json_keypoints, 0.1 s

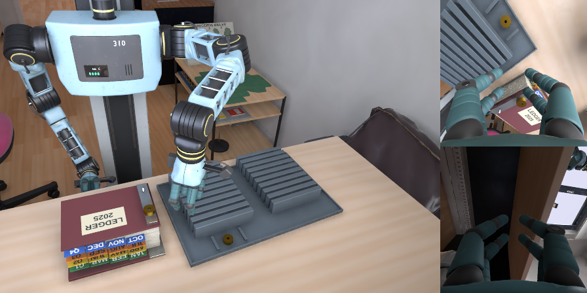R 267 -111 622, 98 15 13, -15 12 98, 16, tips 19 -16 131, 19 17 131, -19 16 131, -19 -16 131. L 586 164 891, -3 -3 -100, 88 -48 -1, 35, tips 19 25 131, 19 -25 131, -19 -25 131, -19 24 131. Base. Camera 1111 73 1438, -77 23 -59, 25 97 6
{"right": {"points": [149.6, -128.7, 606.0, 269.9, -113.1, 604.3, 264.5, -108.8, 639.8], "thumb": [18.9, -15.9, 131.2], "index": [18.6, 16.5, 131.1], "middle": [-18.6, 15.7, 130.9], "ring": [-18.6, -16.1, 131.0]}, "left": {"points": [589.5, 167.9, 1011.2, 610.2, 150.7, 891.1, 562.4, 177.0, 891.5], "thumb": [18.9, 25.4, 131.0], "index": [18.6, -25.3, 131.2], "middle": [-18.6, -24.9, 130.8], "ring": [-18.6, 24.2, 130.7]}, "base": [0.0, 0.0, 0.000]}

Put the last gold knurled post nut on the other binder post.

{"right": {"points": [149.6, -128.6, 606.1, 270.0, -113.1, 604.2, 264.4, -108.8, 640.2], "thumb": [19.0, -16.1, 131.2], "index": [18.6, 16.4, 131.2], "middle": [-18.6, 15.8, 130.9], "ring": [-18.6, -16.0, 131.1]}, "left": {"points": [599.2, 203.5, 1011.4, 628.2, 197.3, 891.9, 574.0, 191.9, 891.5], "thumb": [18.9, 26.3, 131.0], "index": [18.6, -25.4, 131.2], "middle": [-18.6, -25.1, 130.8], "ring": [-18.6, 24.0, 130.7]}}
